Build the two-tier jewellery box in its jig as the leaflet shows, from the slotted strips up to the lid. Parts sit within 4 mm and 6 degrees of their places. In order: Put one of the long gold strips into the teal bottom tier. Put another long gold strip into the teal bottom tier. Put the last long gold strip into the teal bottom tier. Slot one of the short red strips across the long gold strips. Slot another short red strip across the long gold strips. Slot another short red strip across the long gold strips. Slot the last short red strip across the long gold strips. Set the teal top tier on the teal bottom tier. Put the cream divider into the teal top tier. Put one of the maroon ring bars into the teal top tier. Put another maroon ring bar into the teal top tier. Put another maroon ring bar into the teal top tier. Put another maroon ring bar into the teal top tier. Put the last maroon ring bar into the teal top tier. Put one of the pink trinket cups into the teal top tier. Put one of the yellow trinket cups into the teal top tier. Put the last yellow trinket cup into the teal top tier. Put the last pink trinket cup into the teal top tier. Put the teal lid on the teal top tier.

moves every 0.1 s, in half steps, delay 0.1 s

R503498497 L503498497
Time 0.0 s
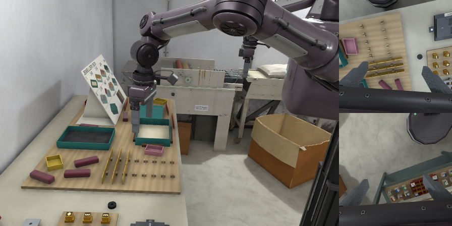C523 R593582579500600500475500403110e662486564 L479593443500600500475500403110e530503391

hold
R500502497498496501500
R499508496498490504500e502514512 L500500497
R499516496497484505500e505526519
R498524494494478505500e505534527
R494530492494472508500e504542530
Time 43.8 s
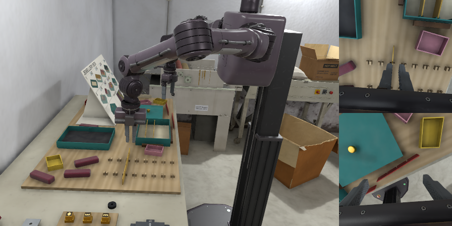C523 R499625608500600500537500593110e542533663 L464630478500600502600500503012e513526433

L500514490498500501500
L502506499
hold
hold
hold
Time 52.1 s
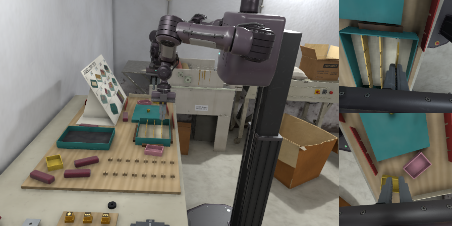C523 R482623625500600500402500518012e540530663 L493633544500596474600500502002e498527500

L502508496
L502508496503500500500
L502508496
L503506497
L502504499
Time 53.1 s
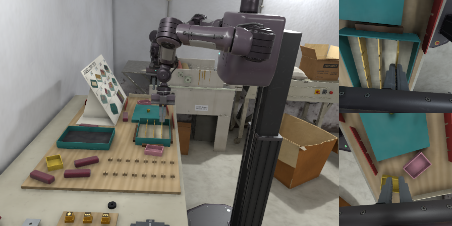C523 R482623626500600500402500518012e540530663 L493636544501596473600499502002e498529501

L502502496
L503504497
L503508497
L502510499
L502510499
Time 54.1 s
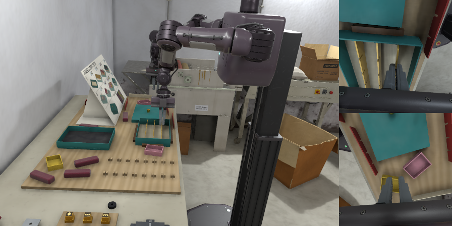C523 R482623626500600500402500518012e540530663 L493640544500596473600500502002e499532502

L502510499
L502512499
L502510499
L502506499
hold
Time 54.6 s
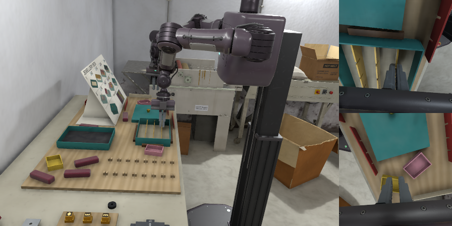C523 R482623626500600500402500518012e540530663 L493643544501596473600500502002e499534503

hold
L502498499500500500500
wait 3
L503498497500500500510
L503498497500500500508
hold
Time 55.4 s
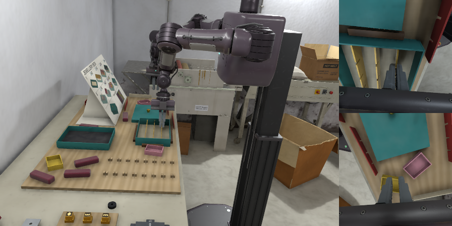C523 R482623625500600500402500518012e540530663 L493643544501596473600500502002e499534503

hold
hold
hold
L503494497
L503474497503500500500
L502452496503496500500
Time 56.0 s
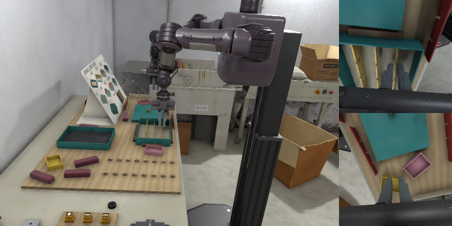C523 R482623626500600500402500518012e540530663 L494642544501596473600500502009e499533503

L503442495501482502500e496464483
L505440493503464500503e500454487
L507438484503446500500e498446473
L508438475504434502500e498446457
L510446468504430502500e498454442
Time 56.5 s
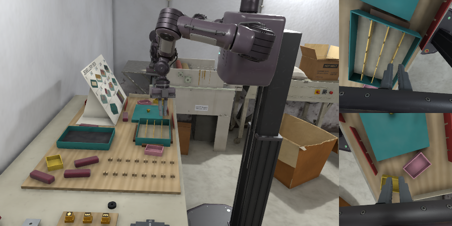C523 R482623626500600500402500518012e540530663 L494626542508597477594501534012e498522496

L509452461504428502500e502458436
L510462458504428502500e502474423
L508472457503428503500e501496416
L508478457503428503500e504508417
L508482457501428504500
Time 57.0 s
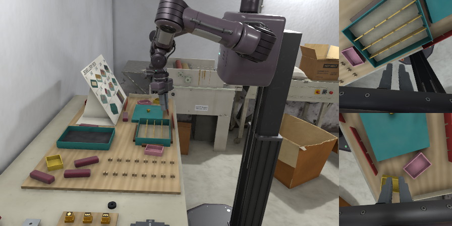C523 R482623625500600500402500518012e540530663 L496615531517598490550500587012e498513475

L507484455501428504500
L507488455501430504500
L507490455499430506500
L507492455499428506500
L506494456498428504500e529506437
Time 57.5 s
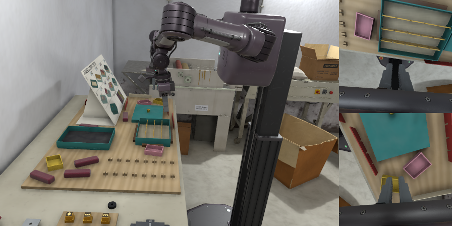C523 R482623625500600500402500518012e540530663 L498611519515599503483500599012e503516452

L504498455498428504500
L504498455497430505500
L506500454497430503500
L505500452497428503500
L505502452495428504500
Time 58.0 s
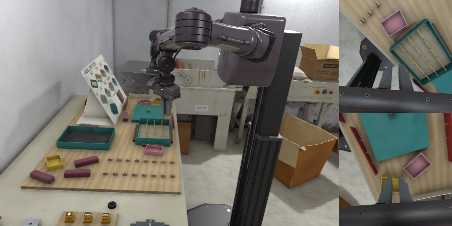C523 R482623625500600500402500518012e541531663 L498611507507599508424500565012e512519435

L506504451494430502500e530506465
R505498496500498500500 L505504449496428501500e533488470
R516502482500494500500 L505504449496428501500e532486473
R532506466501490502500 L506506448496430501500e532502473
R544512450501482502500 L508510444494430499500e533512470
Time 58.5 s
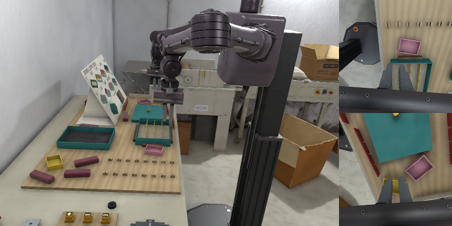C523 R484623623500600500401500515012e541530663 L499612493500600506400500501012e522519424

R554516437500474500500 L510512440494428499500e535514471
R558522432500470500500 L509514435496428498500e541514471
R554528437500472500500 L508516434496430498500
R541532456500482500500 L507518437496436498500
R525530474500490500500 L510522440497446497500
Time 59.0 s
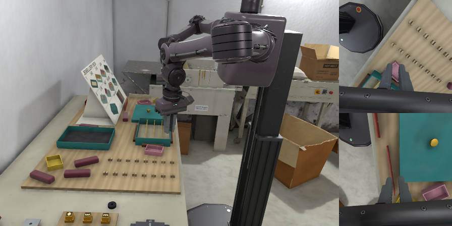C523 R497629608500600500400500493012e538532662 L501616478499600501418500443012e534523415

R514522489 L509526448497466497500
R505512496 L507526461499484498500
L505518481
L502510496
L501504502
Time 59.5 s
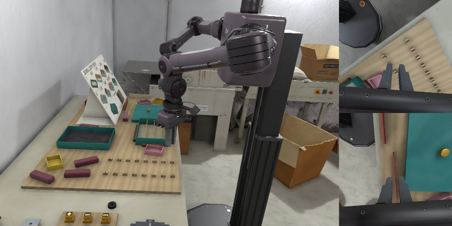C523 R500634604500600501401500488012e536534660 L502623466501600500438500421012e543528411

hold
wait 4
R501500502 L501498502
hold
L501500502
hold
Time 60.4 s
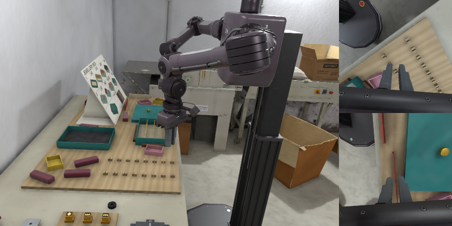C523 R500634604500600500401500488012e536534661 L502623466501600500438500422012e543528411

hold
R503528500 L503498500
R503556500497500500500
R504552502
R503534500500500500488
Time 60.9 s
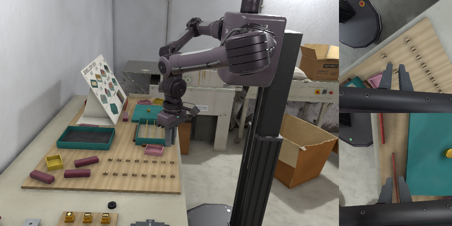C523 R500640604500600500401500489012e535536660 L502623466501600500438500422012e542528411

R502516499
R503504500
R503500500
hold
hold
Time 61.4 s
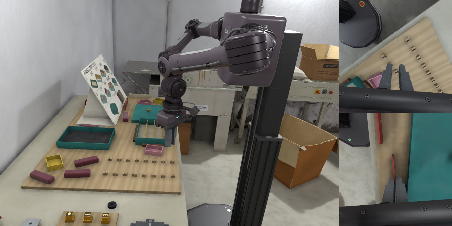C523 R500645604500600500401500489002e533538659 L502623466501600500438500422012e542528411

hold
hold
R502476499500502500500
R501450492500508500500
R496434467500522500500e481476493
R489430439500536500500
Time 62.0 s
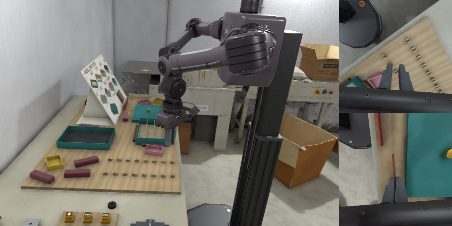C523 R500638603500600499400500494002e534537660 L502623466501600500438500422012e542528411

R481442412500548500500
R477460394500558500500
R477476387500566500500e401488415
R479484387500570500500e407482403
R479490390500570500500
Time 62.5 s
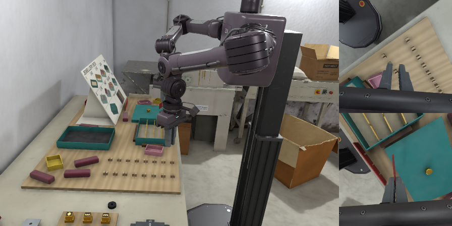C523 R494627579500600500408500539002e514532645 L502623466501600500438500422012e542528411

R479496390498570501500
R479502390498572501500
R478504391500572500500
R476508390500568500500e460474380
R477510387498562501500e471458374
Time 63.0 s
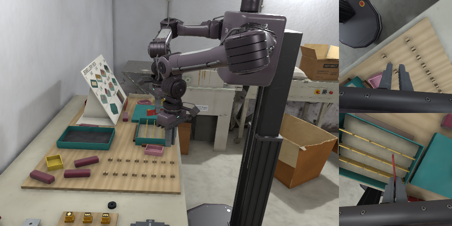C523 R487627545500600500459500591002e497536617 L502623466501600500438500422012e542527411

R478512391498552501500e485492385
R482518400498544501500e494510393
R484522425498528501500e500506412
R489522449498512501500e505508437
R495518478
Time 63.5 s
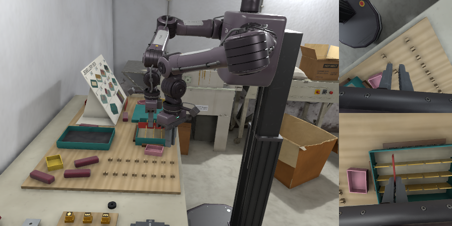C523 R481632518500600500497500600002e494532586 L502623466501600500438500422012e542527411

R500512497
hold
hold
hold
hold
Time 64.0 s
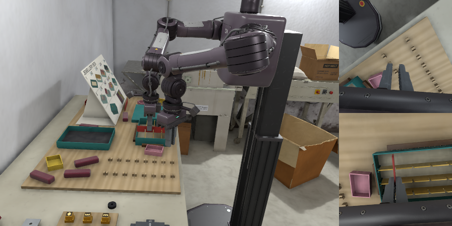C523 R480634516499600500498500600002e494533582 L502623466501600500438500422012e542528411

R504500502
R504502502502500499500
R504504505
R503504503
R503504503
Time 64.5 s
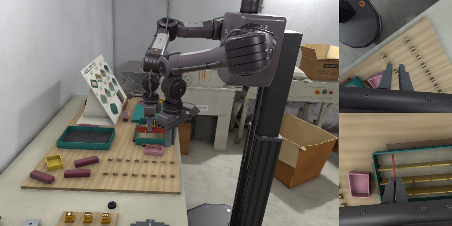C523 R481635516500600501498499600002e494534582 L502623466501600500438500422012e542528411

R501508502
R501510502
R503508503
R503508503
R503510503
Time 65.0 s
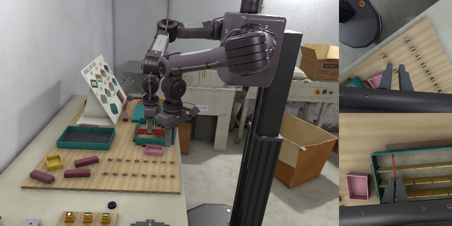C523 R481638516500600501498499600002e494535581 L502623466501600500438500422012e542528411

R504510502
R501510502
R501510502
R501510502
R503510503
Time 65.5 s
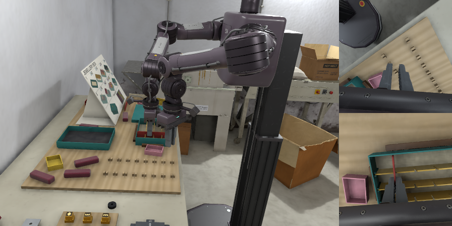C523 R481641516500600501498499600002e494537581 L502623466501600500438500422012e542528411

R503510503
R503510503
R503508500
R503508500
R503506503
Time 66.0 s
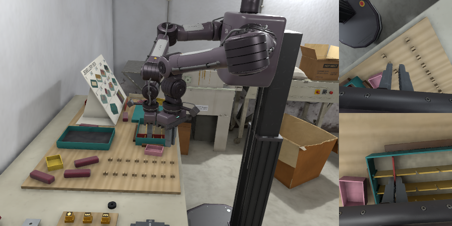C523 R481644516500600501498499600002e495539580 L502623466501600500438500422012e542528411

R503502503
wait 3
R501500502500500500510
R501500502500500500508
hold
hold
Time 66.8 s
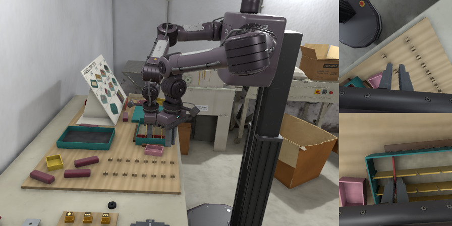C523 R481645516500600501498499600011e495540580 L502623466501600500438500422012e542528411

hold
R503480503
R503456503
R502428509500506500500
R502404519500514500503e493442529
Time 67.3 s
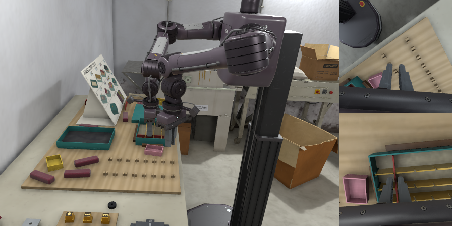C523 R481638517500600501498499600009e494537581 L502623466501600500438500422012e542528411

R500400544500524500500e497426547
R499410571500532500500e502424568
R496428592499536498500e509434583 L504498523498502501500
R491444606499540498500e517444590 L505498550498508501500
R489462615502544499500e522466596 L505502581500516500500
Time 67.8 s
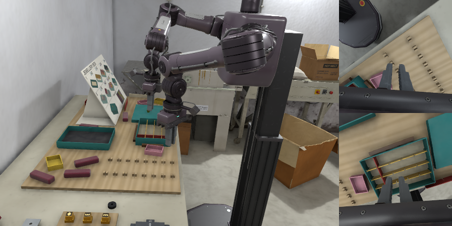C523 R480615533500600500526500597012e495518598 L503623469500600500437500423012e540527412

R486474618502546499500e526486598 L506504607500522500500
R484486619500546500500e532498595 L508506623500528500500
R483494618500548500500e538504593 L509506627500534500500
R480500617500550500500e540512583 L509506627500538500500
R476504616502550499500e540510571 L511506629500540500500
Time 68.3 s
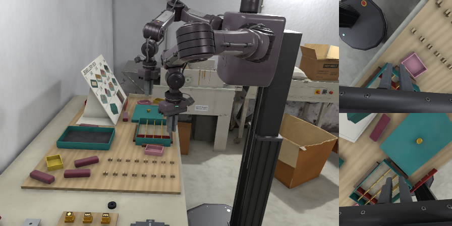C523 R474610566500600500566500575012e503514626 L504625500500600499419500442012e514526431

R472512614502548499500 L511508629500540500500
R468518612500548500500 L512510628500540500500e447508627
R463526606500546500500 L509510627503538500500e464506626
R458530603501544502500 L508510626503536500500
R448536595501542502500 L508512623500532500500
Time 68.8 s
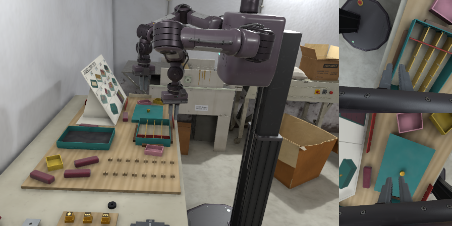C523 R465615598501600499593500537012e515518644 L506628536500600499403500476012e497529467

R439542587501538502500 L510514619500528500500
R432550572501532502500 L509520596501518502500
R426554551501526502500 L505522569501508502500
R431546529501518502500 L504518536503504500500e509508545
R442536509 L502512509e502502519
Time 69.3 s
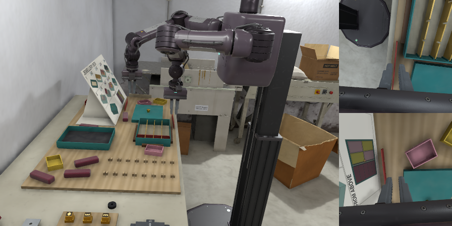C523 R448628618500600500600500508012e511527642 L507633562500600498400500494012e497534496

R465524498501502502500 L503506497
R491514495
R502504499
hold
hold
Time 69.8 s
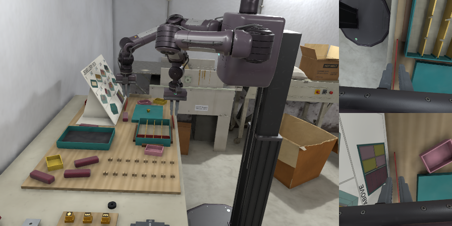C523 R440634620500600500600500504012e506532634 L508634564500600500400500495012e498534498

R502498496 L500500497
hold
hold
hold
R503496495 L502498496
